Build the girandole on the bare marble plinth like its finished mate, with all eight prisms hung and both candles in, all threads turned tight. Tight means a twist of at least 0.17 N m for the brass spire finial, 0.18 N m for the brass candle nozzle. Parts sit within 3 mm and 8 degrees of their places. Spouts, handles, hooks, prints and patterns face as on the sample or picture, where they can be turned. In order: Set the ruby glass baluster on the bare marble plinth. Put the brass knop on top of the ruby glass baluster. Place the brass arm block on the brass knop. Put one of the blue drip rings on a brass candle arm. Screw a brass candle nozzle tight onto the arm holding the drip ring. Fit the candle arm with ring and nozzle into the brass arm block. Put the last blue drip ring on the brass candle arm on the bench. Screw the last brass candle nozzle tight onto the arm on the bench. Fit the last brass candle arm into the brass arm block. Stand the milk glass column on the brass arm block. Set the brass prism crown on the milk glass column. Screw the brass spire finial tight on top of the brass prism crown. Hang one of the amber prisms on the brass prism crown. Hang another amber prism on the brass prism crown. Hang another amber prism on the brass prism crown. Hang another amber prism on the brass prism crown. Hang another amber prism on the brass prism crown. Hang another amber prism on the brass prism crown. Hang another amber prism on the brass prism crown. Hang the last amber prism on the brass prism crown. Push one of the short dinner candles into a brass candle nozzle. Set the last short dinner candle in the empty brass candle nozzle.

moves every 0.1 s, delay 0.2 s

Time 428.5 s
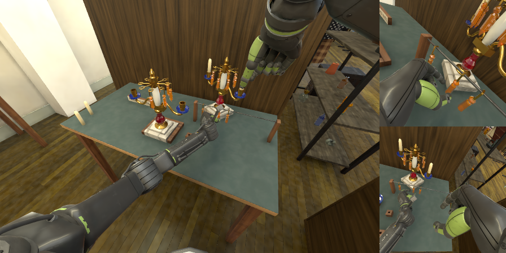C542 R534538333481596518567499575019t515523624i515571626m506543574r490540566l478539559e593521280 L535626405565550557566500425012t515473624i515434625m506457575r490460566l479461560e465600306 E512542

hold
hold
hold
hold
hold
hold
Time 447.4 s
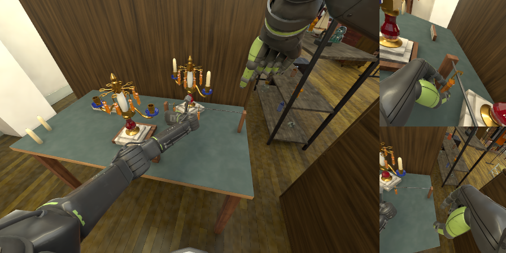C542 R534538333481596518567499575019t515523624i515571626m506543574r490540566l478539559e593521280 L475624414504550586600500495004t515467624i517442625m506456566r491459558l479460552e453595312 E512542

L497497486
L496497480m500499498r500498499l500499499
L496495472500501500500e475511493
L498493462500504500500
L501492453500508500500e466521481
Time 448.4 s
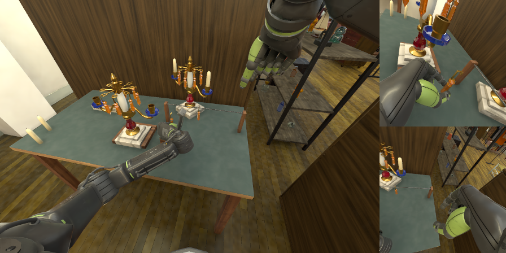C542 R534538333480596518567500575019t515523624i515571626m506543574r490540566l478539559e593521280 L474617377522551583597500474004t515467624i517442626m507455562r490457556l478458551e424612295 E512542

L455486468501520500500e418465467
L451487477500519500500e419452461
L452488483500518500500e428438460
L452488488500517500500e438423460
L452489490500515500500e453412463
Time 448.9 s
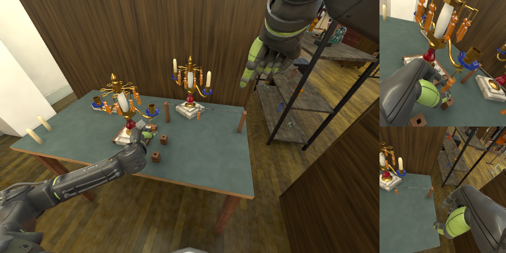C542 R534538333481596518567499575019t515523624i515571626m506543574r490540566l478539559e594521281 L452610361550550571582500442004t517467624i517442626m507455562r490457556l478458551e384591276 E512542

L459489493500513500500
L473492496500509500500
L485495498500506500500
L489497499500504500500
L489496499500503500500e498484493
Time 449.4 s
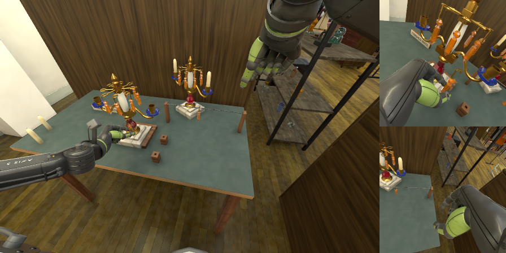C542 R535538334481596518567499575019t515523624i515571626m506543574r490540566l478539559e594521281 L435606358564550559568500427004t517467624i517442626m507455562r490457556l478458551e370556264 E512542

L489495499500503500500e498489491
L489495499500503500500e498495490
L489496498500504501500e498496489
L490495498500504500500e498497489
L489496498500503500500e498496489
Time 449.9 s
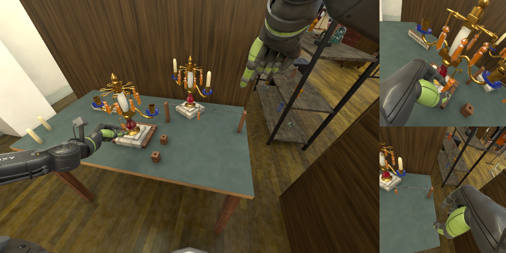C542 R535538334481596518567499575019t515523624i515571626m506543574r490540566l478539559e594521281 L428604358567550555563500422004t517467624i517442626m507455562r490457556l478458551e369550259 E512542

L484494500500505500500e498496487
L466488504500510501500e497495478
L451481508501514500500
L447477514500515500500
L456477518500513500500e502492511
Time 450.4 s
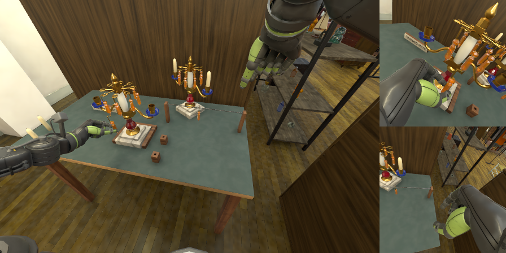C542 R535538334481596518567499575019t515523624i515571626m506543574r490540566l478539559e594521281 L410598360576550542549500413004t517467624i517442626m507455562r490457556l478458551e368548251 E512542

L474481518500508500500
L488485516500504500500
L493488514500502500500
L492488513501501500500
L491488513501502500500
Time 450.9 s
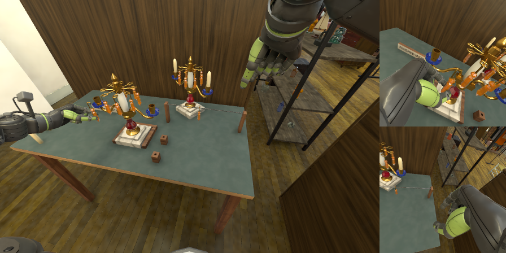C542 R535538334481596518567499575019t515523624i515571626m506543574r490540566l478539559e594521280 L399591368580550533538500408004t517467624i517442626m507455562r490457556l478458551e369548257 E512542

L492489513
L496491512500501500500
L498490512500501500500
L499491512500501500500
L499491512500501500500
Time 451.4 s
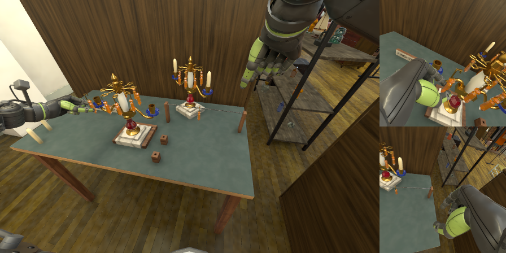C542 R535538333481596518567499575019t515523624i515571626m506543574r490540566l478539559e594521280 L395586376581550530535500406004t517467624i517442626m507455562r490457556l478458551e370547264 E512542

L499491511501501500500
L502493510501502500500
L512497508e507488514
L520501505
L514501501
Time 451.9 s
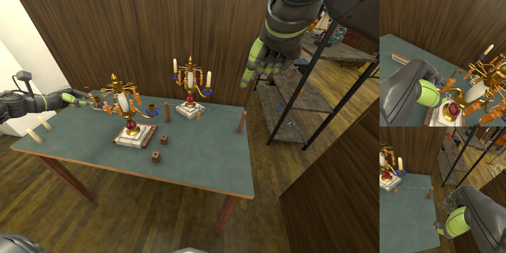C542 R535538333481596518567499575019t515523624i515571626m506543574r490540566l478539559e594521280 L397583381582550528532500405004t517467624i517442626m507455562r490457556l478458551e373543271 E512542

hold
hold
hold
hold
hold
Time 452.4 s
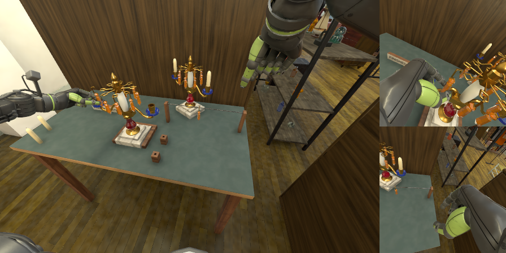C542 R535537333481596518567499575019t515523624i515571626m506543574r490540566l478539559e594521280 L400584382582550529533500405004t517467624i517442626m507455562r490457556l478458551e374542272 E512542

L503497499
hold
hold
L502498498
L505498499
L509498500502499501500
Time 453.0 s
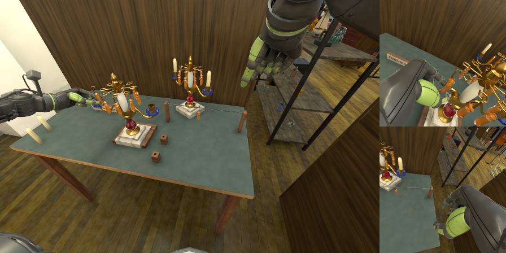C542 R535538333481596518567499575019t515523624i515571626m506543574r490540566l478539559e594521280 L401583382582550529533500406004t517467624i517442626m507455562r490457556l478458551e374542272 E512542

L511498501503499502500e501496501
L510498500502499502500e502493502
L508499500501499501500
L506500500
L503502499
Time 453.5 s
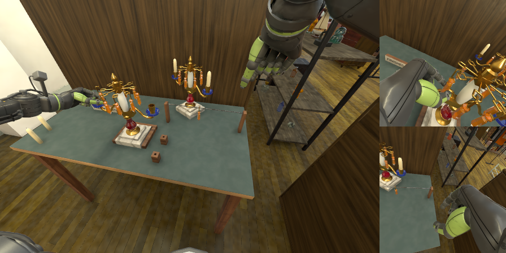C542 R535538333481596518567499575019t515523624i515571626m506543574r490540566l478539559e594521280 L405584383580551531534504406004t517467624i517442626m507455562r490457556l478458551e374540273 E512542

L501504498e501499502
L500505498e501500503
L500505499e501501503
hold
hold
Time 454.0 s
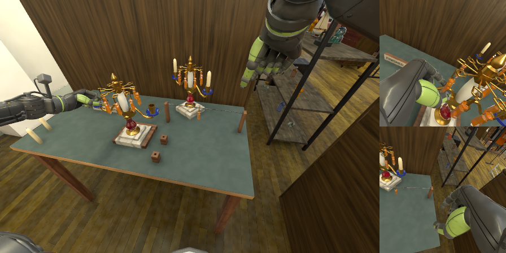C542 R535538333481596518567499575019t515523624i515571626m506543574r490540566l478539559e594521280 L406586383580551531534504406004t517467624i517442626m507455562r490457556l478458551e375541274 E512542

Lt500488496i501511496
hold
Lt500491497i501509497
Lt501497499i501503499
Lt501501500i501499500
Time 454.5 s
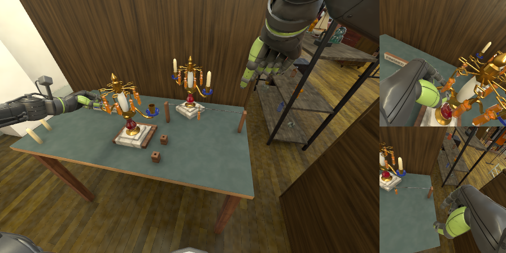C542 R535538333481596518567499575019t515523624i515571626m506543574r490540566l478539559e594521280 L406587384580551532534504406004t516467624i516442625m507455562r490457556l478458551e375541274 E512542

Lt501503500i500497500
Lt500505500i499495500
Lt499511500i499488499m500501505r500500503l500500503
Lt499507500i499490500m500501504r500501504l500501503
Lt498504500i499494500m500501508r500502507l501502506
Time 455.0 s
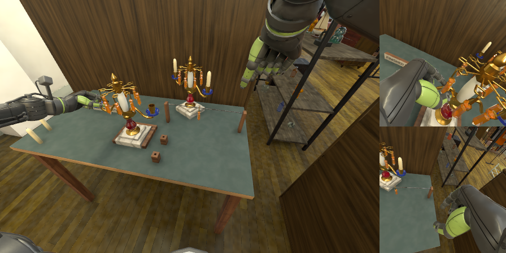C542 R535538333481596518567499575019t515523624i515571626m506543574r490540566l478539559e594521280 L406587384580551531534504406011t517472624i516437626m507455562r490457556l478458551e375541274 E512542

L500498498t499500500m500501507r500501504l500501504
L492497495m500500506r500499503l500500503
L483494492m500500502r500500502l500500502e499495495
L476489490m500500502
L473484489
